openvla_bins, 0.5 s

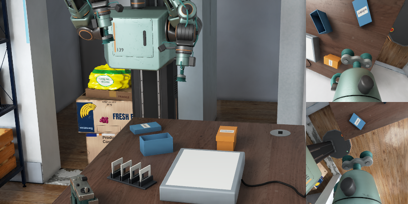R -172 -232 1972, 18 95 24, -33 29 -90, 40. L 108 -79 1962, -9 100 3, 26 -1 96, 40. Camera 1386, -3 -96 -28

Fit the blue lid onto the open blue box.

128 128 128 128 128 128 255 72 158 148 109 194 135 255
